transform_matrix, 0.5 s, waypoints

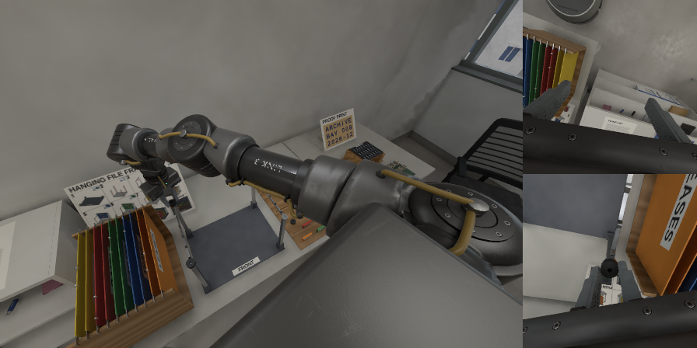R 648 -54 277, 0 0 -100, -27 96 0, 25. L 409 442 535, 0 0 -100, 0 100 0, 110. Base. Head -38 47. Camera 113 -48 873, 54 -42 -73, -62 -79 0
right matrix: -0.964 -0.267 -0.001 0.648 -0.267 0.964 0.000 -0.054 0.001 0.001 -1.000 0.277; gripper: 0.025
left matrix: -1.000 -0.001 0.000 0.409 -0.001 1.000 -0.001 0.442 0.000 -0.001 -1.000 0.535; gripper: 0.110
base: 0.000 0.000 0.000
head: -0.664 0.820

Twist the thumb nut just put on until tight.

right matrix: -0.935 0.355 0.000 0.647 0.355 0.935 0.003 -0.054 0.002 0.003 -1.000 0.277; gripper: 0.014
left matrix: -1.000 -0.001 0.000 0.409 -0.001 1.000 0.000 0.442 0.000 0.000 -1.000 0.535
